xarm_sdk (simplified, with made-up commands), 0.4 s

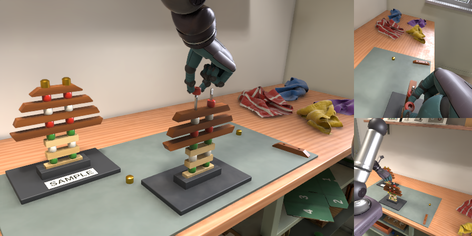R 465 106 249, 42 -5 -91, -14 -99 -1, 5, tips 15 32 124, 16 60 125, 6 45 64, -10 42 56, -22 41 51. Base. Camera 29 537 394, 71 -62 -33, -64 -77 4
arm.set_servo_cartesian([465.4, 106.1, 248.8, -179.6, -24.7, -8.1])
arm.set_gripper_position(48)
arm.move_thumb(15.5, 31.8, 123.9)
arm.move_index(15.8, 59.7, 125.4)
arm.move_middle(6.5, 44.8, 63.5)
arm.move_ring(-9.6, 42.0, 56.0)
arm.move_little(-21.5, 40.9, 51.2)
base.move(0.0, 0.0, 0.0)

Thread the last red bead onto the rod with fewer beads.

arm.set_servo_cartesian([465.6, 105.6, 225.3, -179.6, -24.7, -8.1])
arm.set_gripper_position(0)
arm.move_thumb(16.0, 41.0, 121.4)
arm.move_index(17.6, 50.8, 122.5)
arm.move_middle(6.4, 44.8, 63.5)
arm.move_ring(-9.7, 42.2, 55.7)
arm.move_little(-21.2, 41.0, 51.3)
base.move(0.0, 0.1, 0.0)
